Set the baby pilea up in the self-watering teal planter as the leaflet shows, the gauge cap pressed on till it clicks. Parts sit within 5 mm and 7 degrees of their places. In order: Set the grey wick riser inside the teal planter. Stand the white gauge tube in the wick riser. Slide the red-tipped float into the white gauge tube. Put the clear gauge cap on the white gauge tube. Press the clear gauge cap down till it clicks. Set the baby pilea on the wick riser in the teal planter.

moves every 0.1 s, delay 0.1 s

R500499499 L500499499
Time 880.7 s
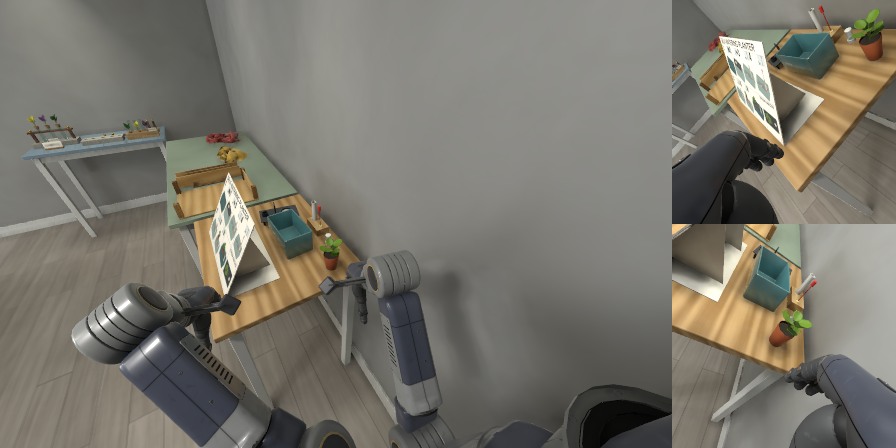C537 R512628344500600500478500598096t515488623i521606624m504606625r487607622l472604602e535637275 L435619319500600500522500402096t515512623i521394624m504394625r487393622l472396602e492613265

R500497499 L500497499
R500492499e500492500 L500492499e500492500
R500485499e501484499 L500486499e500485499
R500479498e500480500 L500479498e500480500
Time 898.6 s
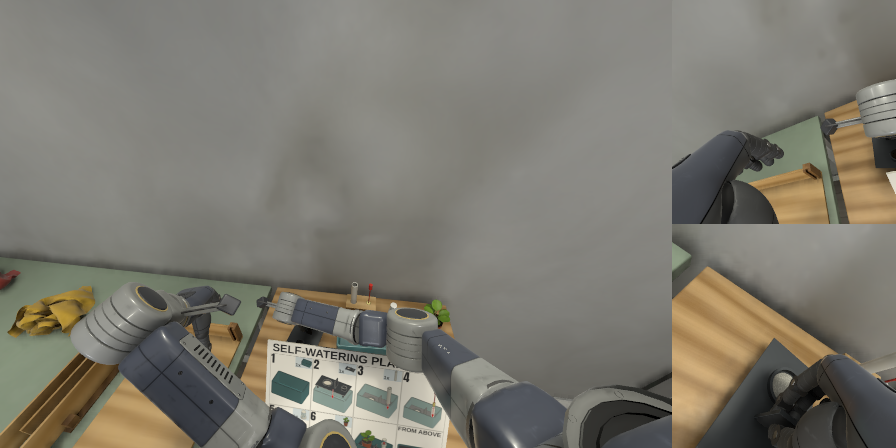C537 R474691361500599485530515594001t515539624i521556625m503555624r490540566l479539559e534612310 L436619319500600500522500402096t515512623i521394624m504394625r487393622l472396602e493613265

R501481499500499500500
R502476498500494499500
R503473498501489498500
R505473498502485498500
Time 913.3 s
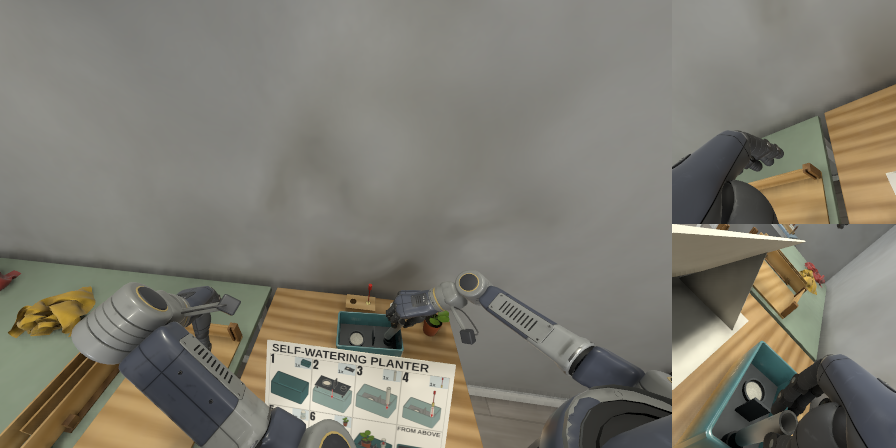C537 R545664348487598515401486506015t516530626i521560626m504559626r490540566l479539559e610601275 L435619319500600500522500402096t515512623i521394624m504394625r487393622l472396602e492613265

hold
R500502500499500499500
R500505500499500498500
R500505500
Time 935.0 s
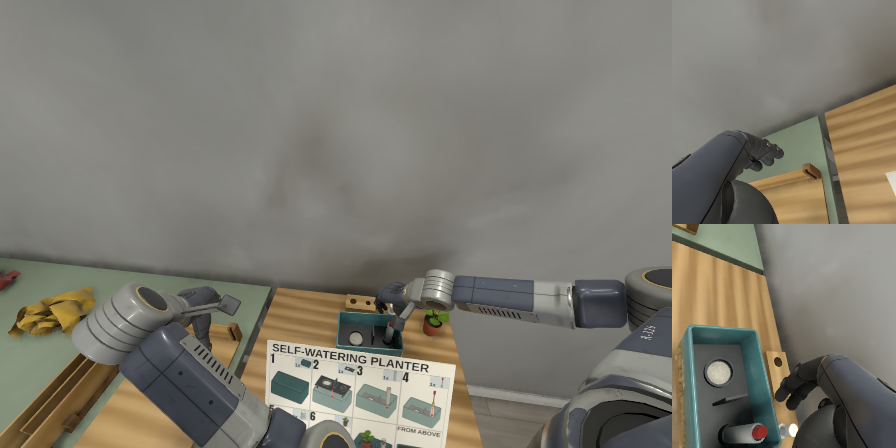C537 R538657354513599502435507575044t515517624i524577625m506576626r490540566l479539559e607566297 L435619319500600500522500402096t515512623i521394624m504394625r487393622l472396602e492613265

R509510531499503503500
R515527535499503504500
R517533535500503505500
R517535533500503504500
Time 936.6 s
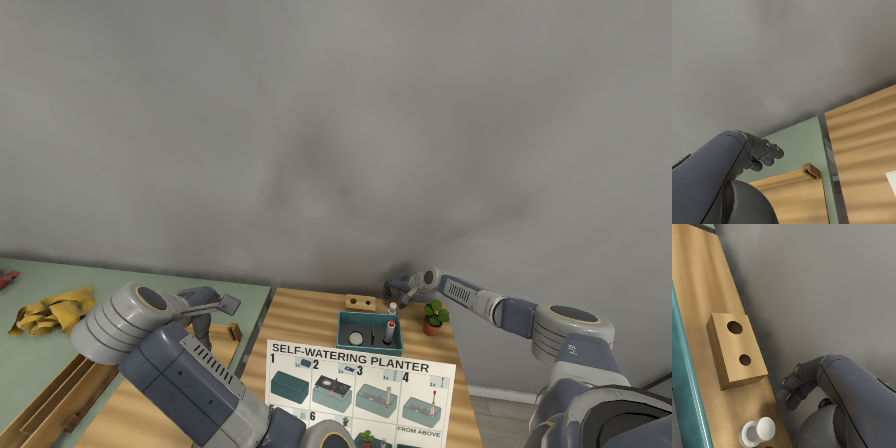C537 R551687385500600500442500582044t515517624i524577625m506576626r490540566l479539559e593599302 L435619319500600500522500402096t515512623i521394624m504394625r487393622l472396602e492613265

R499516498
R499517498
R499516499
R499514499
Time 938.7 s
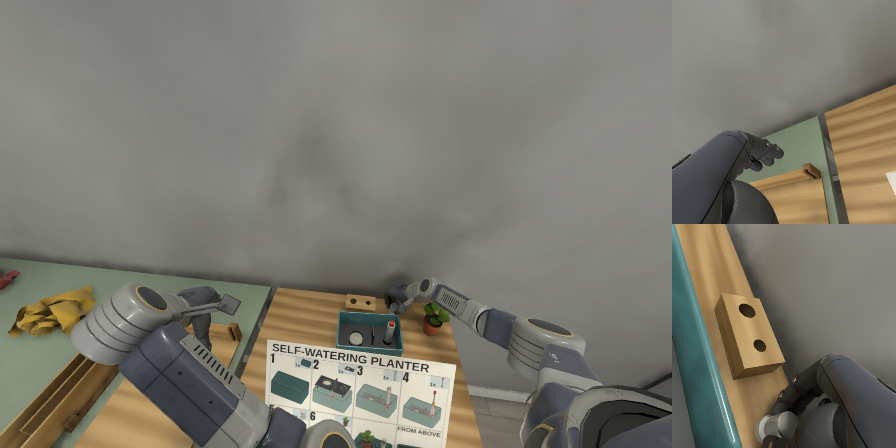C537 R551698385500600500442500582017t516528626i520559625m504559626r490540566l479539559e587607301 L435619319500600500522500402096t515512623i521394624m504394625r487393622l472396602e492613265

R500490498
R499479497e513484502
R497469492500497500500e520476500
R494462485500494500500e524473496
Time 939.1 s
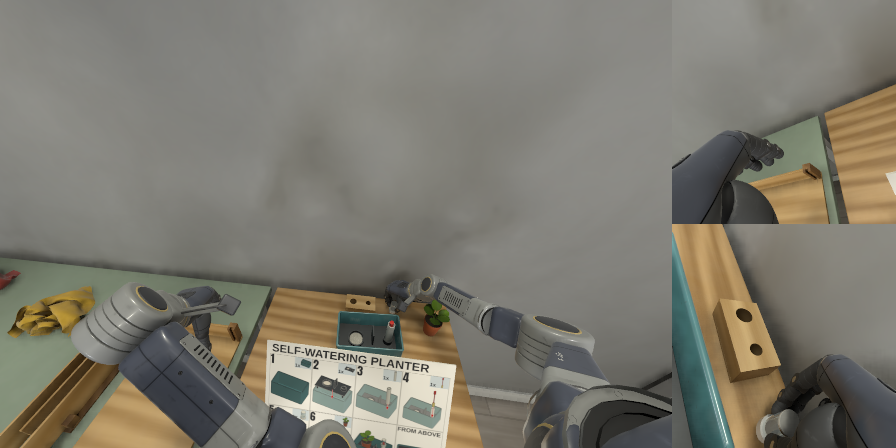C537 R551692384500600500442500581017t515530625i521561626m505562625r490540566l479539559e593601301 L435619319500600500522500402096t515512623i521394624m504394625r487393622l472396602e492613265

R492457479500492500500e525470493
R491453476500490500500e524468491
R491453473500490500500e522469490
R490454471499490500500e520470488
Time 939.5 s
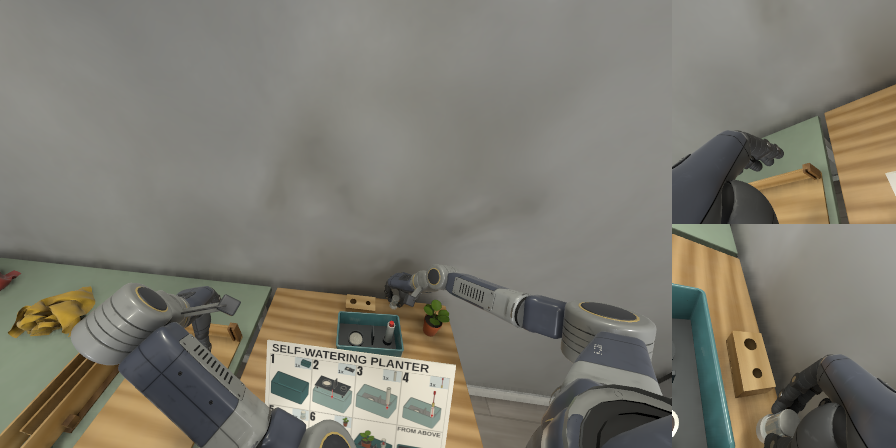C537 R548673375500600501432500573017t515530625i521561626m505562625r490540566l479539559e604587297 L435619319500600500522500402096t515512623i521394624m504394625r487393622l472396602e492613265

R489458467499489500500e518474485
R489464463500489501500e516478483
R488475462500491501500
R488487464499492500500
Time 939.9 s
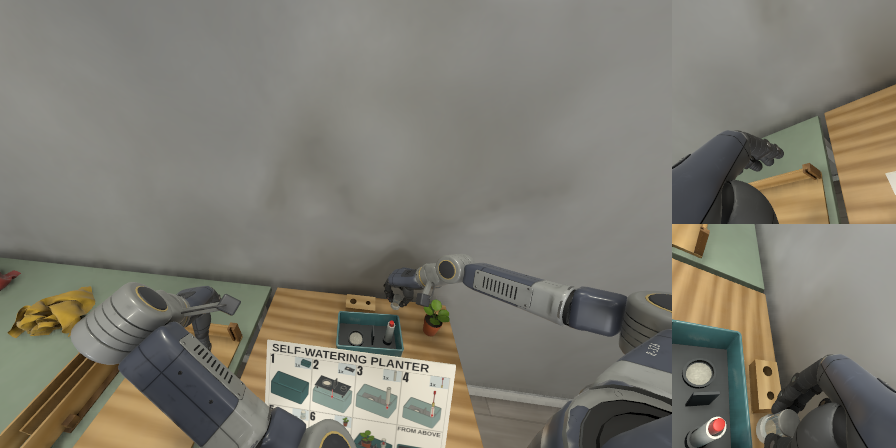C537 R544656361500600501421500561017t515530625i521561626m505562625r490540566l479539559e612576289 L435619319500600500522500402096t515512623i521394624m504394625r487393622l472396602e492613265

R491501477499495500500
R496510491500498500500
R498508498
R499503500
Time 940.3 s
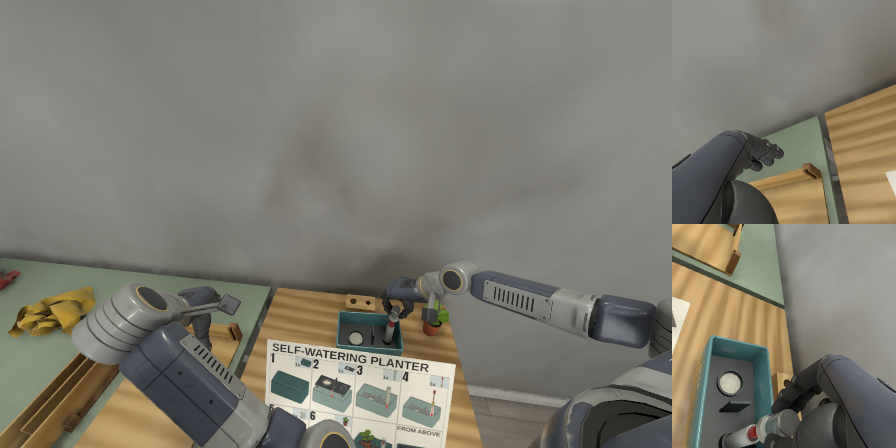C537 R541657353500600500417500556017t515530625i521561626m505562625r490540566l479539559e613577288 L435619319500600500522500402096t515512623i521394624m504394625r487393622l472396602e492613265

hold
hold
R498506499496500499500
R497514501493500498500
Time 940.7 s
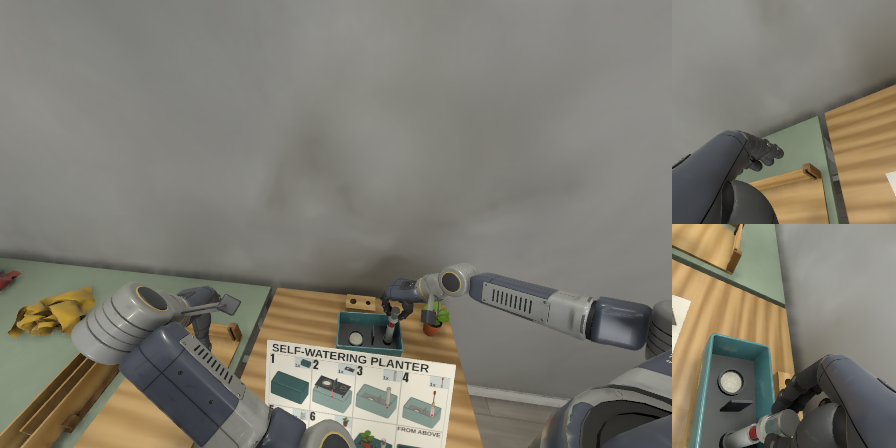C537 R541658353500600500417501556017t515530625i521561626m505562625r490540566l479539559e612578289 L435619319500600500522500402096t515512623i521394624m504394625r487393622l472396602e492613265

R498514501495500498500e492505512
R499511500e496503506
R499506500
R499502500499500500500
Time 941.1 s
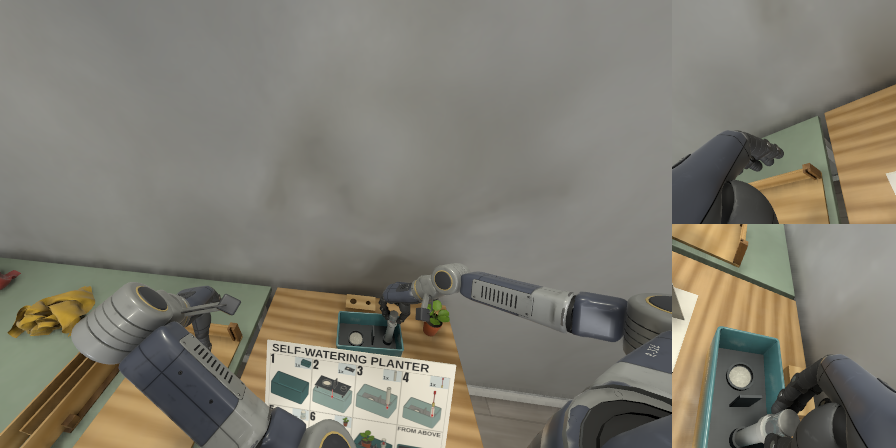C537 R540664353503600493417506556017t515530625i521561626m505562625r490540566l479539559e610579292 L435619319500600500522500402096t515512623i521394624m504394625r487393622l472396602e492613265

R499501504493500498500
R498501508486500497500
R497501510482500497500
R497501507483500497500
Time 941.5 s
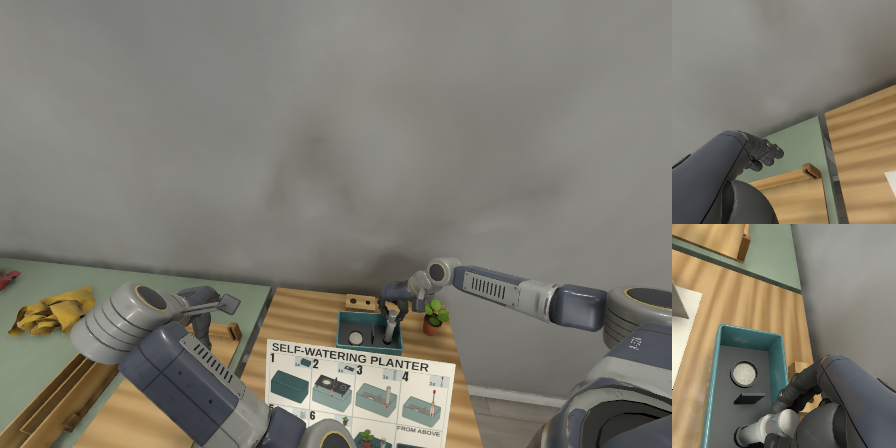C537 R540665356505598479418516554017t515530625i521561626m505562625r490540566l479539559e603581301 L435619319500600500522500402096t515512623i521394624m504394625r487393622l472396602e492613266

R498500500490500498500
R500499493498500499500
R502499489508500501500e512495488
R503499489516500502500
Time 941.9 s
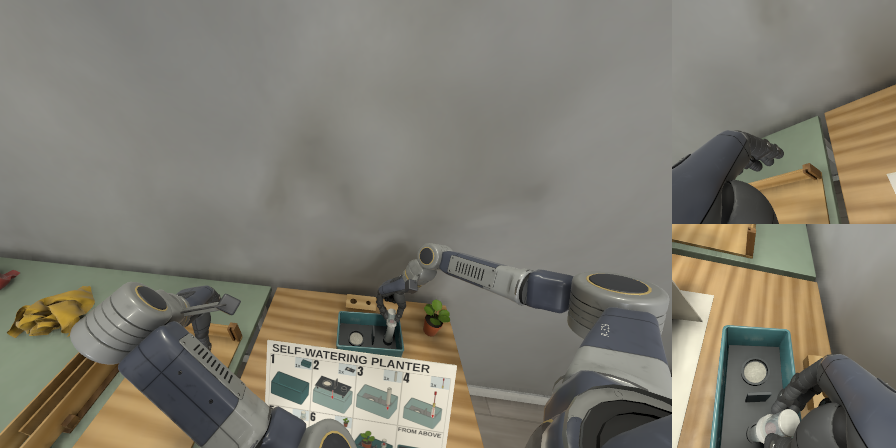C537 R540665355507594468418524552017t515530625i521561626m505562625r490540566l479539559e603580301 L435619319500600500522500402096t515512623i521394624m504394625r487393622l472396602e492613265

R501499490518500503500
R500501491517500503500
R499503496511500502500
R498504500
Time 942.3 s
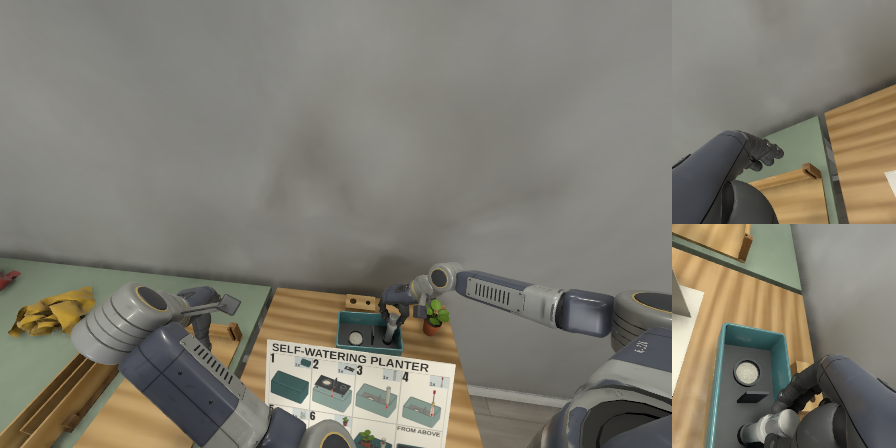C537 R541666352503600493417507556017t515530625i521561626m505562625r490540566l479539559e609581292 L435619319500600500522500402096t515512623i521394624m504394625r487393622l472396602e492613266

R498503501
hold
hold
hold
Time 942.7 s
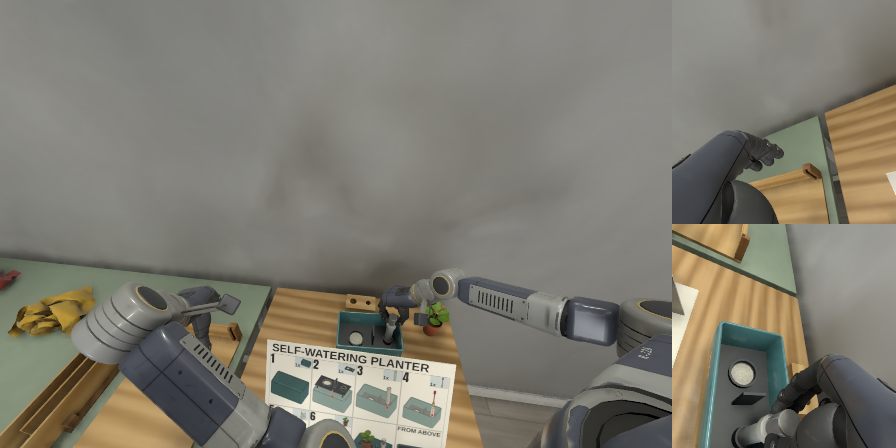C537 R540667353503600494417506556017t515530625i521561626m505562625r490540566l479539559e609581292 L435619319500600500522500402096t515512623i521394624m504394625r487393622l472396602e492613265

R500500498
hold
hold
hold
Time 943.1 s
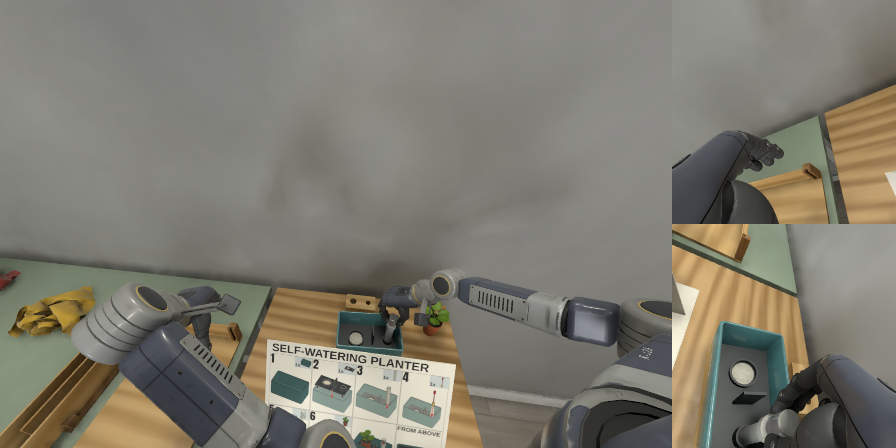C537 R540667353503600494417506556017t515530625i521561626m505562625r490540566l479539559e609581292 L435619319500600500522500402096t515512623i521394624m504394625r487393622l472396602e492613265

Rt500501500i499500500m499499500
R499499499t500501500i500499500m500499500
Rt500499500i500501500m500501500
R499498499t500498500i500502500m500503500
R499495499t500497500i500504500m500504500
R499490499501500500500t500495500i500507500m500506500e501492501
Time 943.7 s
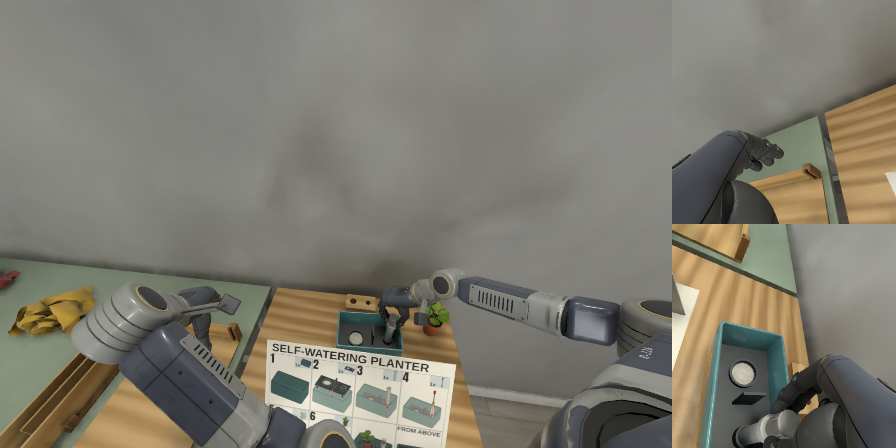C537 R540666353503600494417506556023t515527625i521564626m505565625r490540566l479539559e609581292 L435619319500600500522500402096t515512623i521394624m504394625r487393622l472396602e492613265

R499485498503500501500t500496499i501506500m501505500
R500483498504500502500i502504500
R500486498503500502500t500500499m501501500
R500489498503500501500
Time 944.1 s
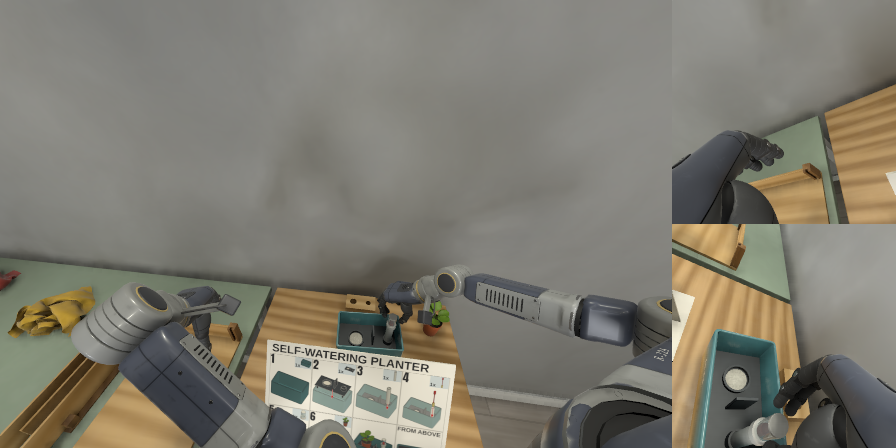C537 R540660353501600498417502556032t514523624i523570626m506570625r490540566l479539559e612578289 L435619319500600500522500402096t515512623i521394624m504394625r487393622l472396602e492613265

R499494499502500501500
R499498499
hold
hold
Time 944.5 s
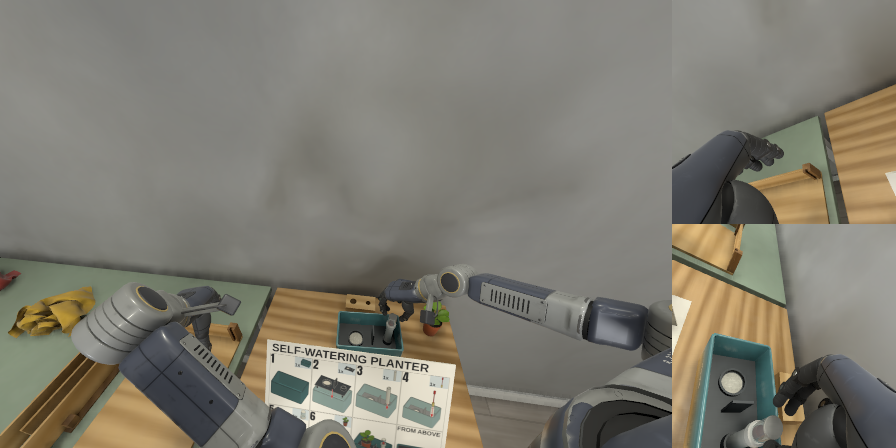C537 R540659353500600500417500556031t515524624i523570626m506570625r490540566l479539559e612578288 L435619319500600500522500402096t515512623i521394624m504394625r487393622l472396602e492613265

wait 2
Rt501511501i499495500m498494501
Rt501510501
Rt501512500i499495500m498494501
Rt501508499i499495500m500494500
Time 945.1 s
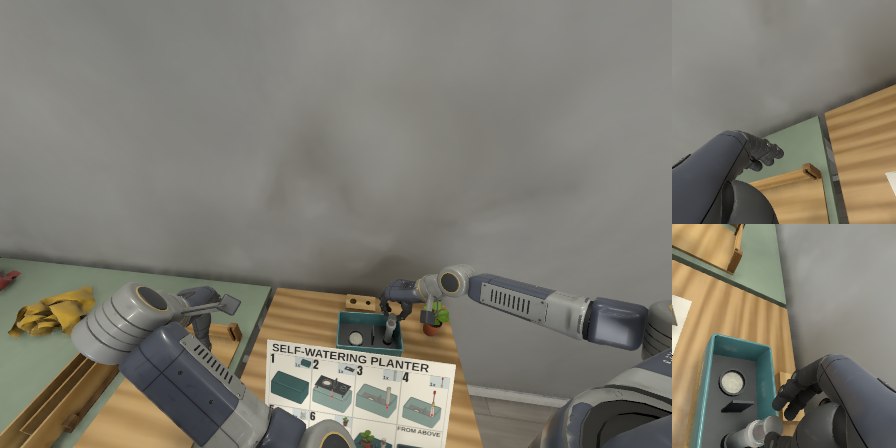C537 R540659353500600500417500556016t516534625i522565626m504564626r490540566l479539559e612578288 L435619319500600500522500402096t515512623i521394624m504394625r487393622l472396602e492613265

Ri499495500m500493499
Ri500495500m500492499
Rt500501500i500495500m500495499
Ri500495499
